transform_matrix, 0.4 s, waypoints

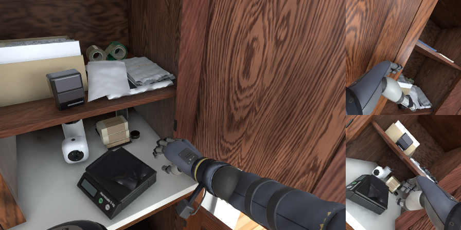R 322 -491 1098, 60 0 -80, 78 23 58, 26, tips 21 37 125, 21 77 125, 4 80 125, -12 81 122, -27 83 109. L 386 -93 1550, 26 -92 -30, -94 -16 -31, 96, tips 15 12 123, 21 -106 124, 4 -106 125, -13 -107 122, -28 -104 102. Camera -53 -258 1547, 70 -47 -54, -52 -85 5
right matrix: -0.181 0.781 0.598 0.322 0.973 0.229 -0.004 -0.491 -0.140 0.582 -0.801 1.098; gripper: 0.026; thumb: 0.021 0.037 0.125; index: 0.021 0.077 0.125; middle: 0.004 0.080 0.125; ring: -0.012 0.081 0.122; little: -0.027 0.083 0.109
left matrix: -0.237 -0.936 0.261 0.386 -0.367 -0.163 -0.916 -0.093 0.900 -0.313 -0.305 1.550; gripper: 0.096; thumb: 0.015 0.012 0.123; index: 0.021 -0.106 0.124; middle: 0.004 -0.106 0.125; ring: -0.013 -0.107 0.122; little: -0.028 -0.104 0.102

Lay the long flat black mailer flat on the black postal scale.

right matrix: -0.181 0.780 0.599 0.315 0.974 0.228 -0.003 -0.491 -0.139 0.583 -0.800 1.106; gripper: 0.049; thumb: 0.015 0.011 0.124; index: 0.021 0.083 0.125; middle: 0.004 0.083 0.125; ring: -0.012 0.083 0.122; little: -0.027 0.085 0.109
left matrix: -0.237 -0.936 0.261 0.386 -0.367 -0.163 -0.916 -0.094 0.900 -0.313 -0.305 1.550
